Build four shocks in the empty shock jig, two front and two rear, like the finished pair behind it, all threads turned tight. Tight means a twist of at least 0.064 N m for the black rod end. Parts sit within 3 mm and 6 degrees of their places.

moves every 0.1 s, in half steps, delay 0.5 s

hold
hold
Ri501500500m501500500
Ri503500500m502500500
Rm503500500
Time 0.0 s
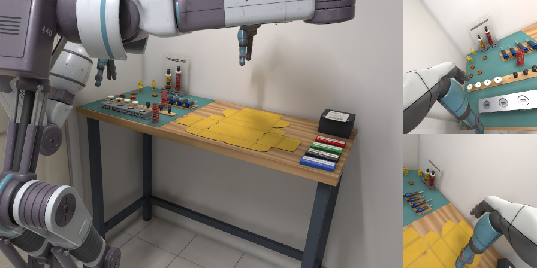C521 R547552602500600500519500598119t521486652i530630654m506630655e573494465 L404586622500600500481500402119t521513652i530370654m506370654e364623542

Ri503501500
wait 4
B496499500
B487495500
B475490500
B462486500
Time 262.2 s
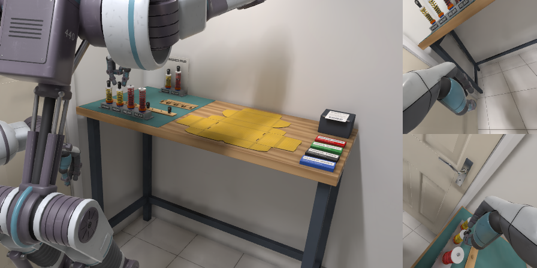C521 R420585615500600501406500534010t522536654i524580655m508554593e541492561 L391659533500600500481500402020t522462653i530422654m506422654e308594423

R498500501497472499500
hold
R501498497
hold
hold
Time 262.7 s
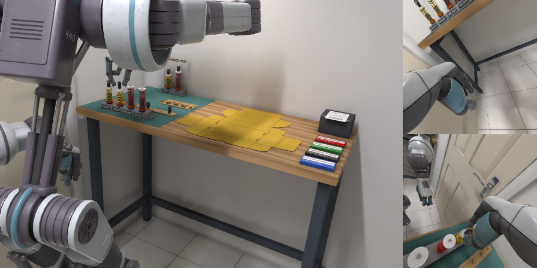C521 R420585614499600501404499472010t522536654i524580655m508554593e537514565 L391659533500600500481500402020t522462653i530422654m506422654e308595423

hold
R499500498500474500500t500503500i500496500
R498500496500452500500t500506500i501494500e460512523
R497500499500462500500i501493500
Rt500506500i501493500
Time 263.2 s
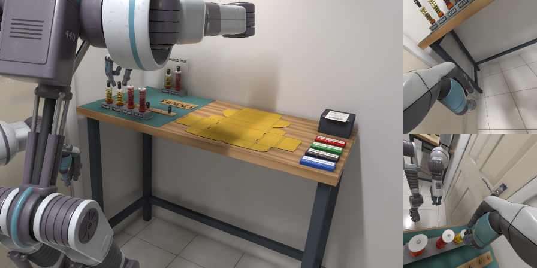C521 R420585614499600500408499461010t522536654i524580655m508554593e534515567 L391659533500600500481500402020t522462653i530422654m506422654e308594423

Rt500501499i500498499
R502500499500506500500t500507498i500493498m500500499
R500502500500540500500t500502500i500499500m500500501
R501502502499578498500t500502500i500498500m500500501e560470467
R503500501500590500500t501508497i501492497m500500498
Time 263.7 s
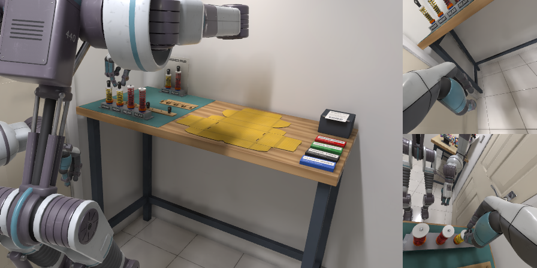C521 R420585614499600500419499441003t522541654i524575655m508554593e529517570 L391659533500600500481500402020t522462653i530422654m506422654e308595423

R502498499503584501500t502515495i503484494m500499496e553440465
R501500497501574502500t502512496i502488496
R500496500502562504500t502514495i502487495m500500496e518430482
R500498500503554501500t502515495i502486495m500500496
R501498502503550501500m500500496
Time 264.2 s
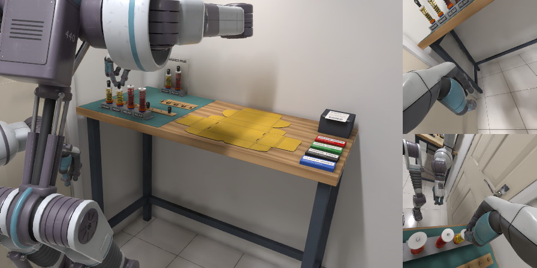C521 R420586614501600499406500465000t521544653i524571655m508554593e534514567 L391659533500600500481500402020t522462653i530422654m506422654e308595423

R500498500501550502500m500500496
R501500497500550500500e502484495
R499500498502550499500t502513496i502487495m500500496e516536496
R501500502502550499500e521568498
R503500503502554499500m500500496
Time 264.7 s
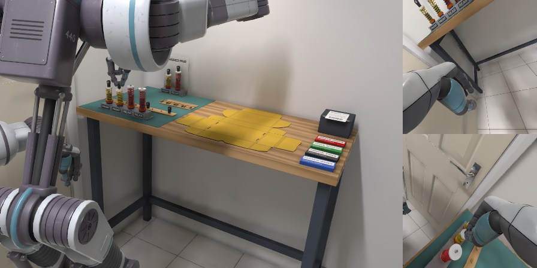C521 R420586614500600499404501528000t521546652i525569654m508554587e542497561 L391659533500600500481500402020t522462653i530422654m506422654e308595423

R501498502502564499500i502488496m500501497
R498496501502574499500t502513496
R498498501502584499500m500502499e458526530
R501500502501594497500t502512497e437518541
R500500500501600497500e418514549
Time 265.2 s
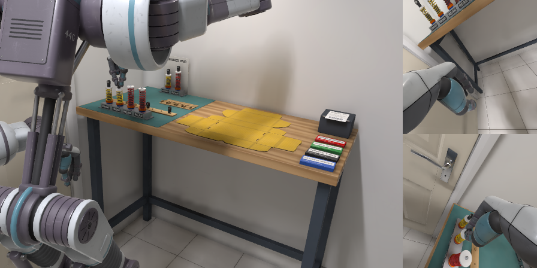C521 R420585614500600499426500567000t521545652i525569654m508554582e543497560 L391659533500600500481500402020t522462653i530422654m506422654e308594423

R500500500501602497500t502510497i502490496
R499500498500582496500t501505498i501495498e420516542
R499500498500548496500t500500499i500499500
R502498499500522496500t500499500i500501500
hold
